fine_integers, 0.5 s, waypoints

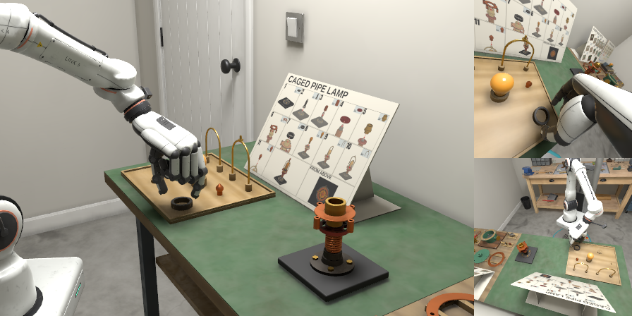R 398 289 59, 0 0 -100, 93 -38 0, 38, tips 22 25 177, 21 107 178, 9 62 105, -14 57 94, -30 55 85. Camera 477 -853 554, 5 94 -35, 100 -6 -1
39791,28935,5922,26050,17516,2,3819,2168,2503,17665,2137,10747,17771,915,6158,10529,-1425,5708,9383,-3040,5548,8457

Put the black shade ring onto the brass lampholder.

40090,29987,2919,26176,17463,-93,3837,2165,2477,17668,2129,10671,17780,914,6198,10547,-1430,5710,9347,-2970,5549,8469
